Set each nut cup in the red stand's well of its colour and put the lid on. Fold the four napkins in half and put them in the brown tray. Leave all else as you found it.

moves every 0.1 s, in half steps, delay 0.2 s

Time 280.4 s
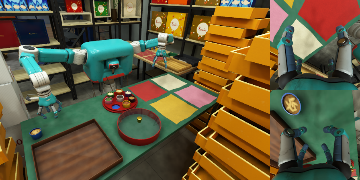C531 R385636405500600501562499578061t500462623i538500623m500537623r462500623e344572463 L555608536500600500419500442126t500573623i573500623m500427623r427500623e582571602

R445504443498504501500
R458510458
R476516476
R491518490
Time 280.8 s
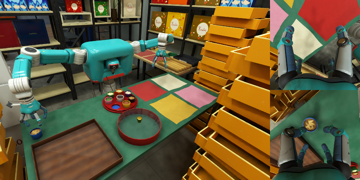C531 R372636391500600500564500576061t500462623i538500623m500537623r462500623e348574459 L555608536500600500419500442126t500573623i573500623m500427623r427500623e582571602

R498510499
hold
hold
hold
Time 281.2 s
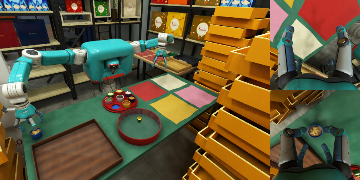C531 R369640388500600500565500576061t500462623i538500623m500537623r462500623e350576457 L555608536500600500419500442126t500573623i573500623m500427623r427500623e582571602

R499502502t500494500i506500500m500506500r494500500
R499506502
R499514502
R500520500
R500524500
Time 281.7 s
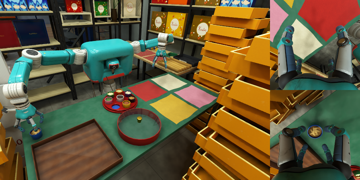C531 R369641388500600500565500576069t500458623i541500623m500541623r459500623e350576457 L555608536500600500419500442126t500573623i573500623m500427623r427500623e582571602

R500524500
R499524502
R499522502
R499520502
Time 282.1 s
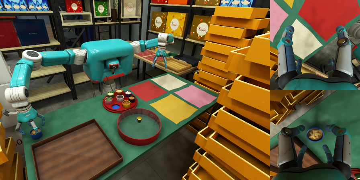C531 R369646388500600500565500576073t500457623i543500623m500543623r457500623e350578456 L555608536500600500419500442126t500573623i573500623m500427623r427500623e582571602

R500516500
R500510500
R500504500
R499500502
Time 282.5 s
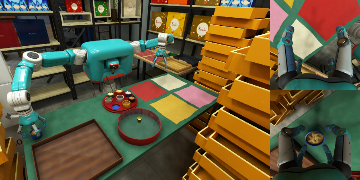C531 R369651388500600500565500576073t500457623i543500623m500543623r457500623e351579456 L555608536500600500419500442126t500573623i573500623m500427623r427500623e582571602

hold
hold
R500498500
Rt500504500i496500500m500496500r504500500
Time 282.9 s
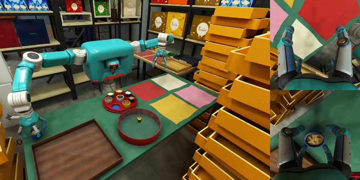C531 R369652388500600500565500576073t500457623i543500623m500543623r457500623e351580456 L555608536500600500419500442126t500573623i573500623m500427623r427500623e582571602

Rt500505500i495500500m500495500r505500500
Rt500505500i495500500m500495500r505500500
Rt500505500i495500500m500495500r505500500
Rt500505500i495500500m500495500r505500500
Rt500505500i495500500m500495500r505500500
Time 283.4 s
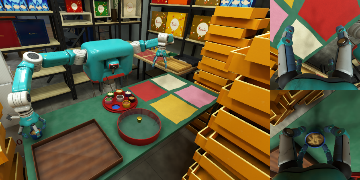C531 R369652388500600500565500576064t500461623i539500623m500539623r461500623e351580455 L555608536500600500419500442126t500573623i573500623m500427623r427500623e582571602

Rt500505500i495500500m500495500r505500500
Rt500505500i495500500m500495500r505500500
Rt500505500i495500500m500495500r505500500
Rt500499500i495500500m500501500r500500499
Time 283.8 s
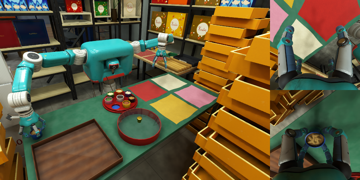C531 R369652388500600500565500576053t500467623i534500623m500534623r466500623e351580455 L555608536500600500419500442126t500573623i573500623m500427623r427500623e582571602

Rt500503499i496500499m500495499r505500499
Rt500507498i492500497m500490497r510500497
Rt500511497i487500496m500484496r516500496
Rt500510497i487500496
Rm500486496r514500496
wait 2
R499486502
R499474502
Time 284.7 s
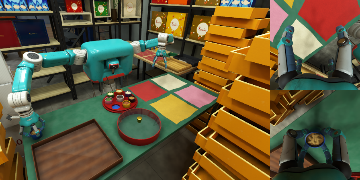C531 R369652388500600500565500576048t500470623i531500623m500532623r468500623e351580455 L555608536500600500419500442126t500573623i573500623m500427623r427500623e582571602

R498458501
R501444502
R508432506
R519432513
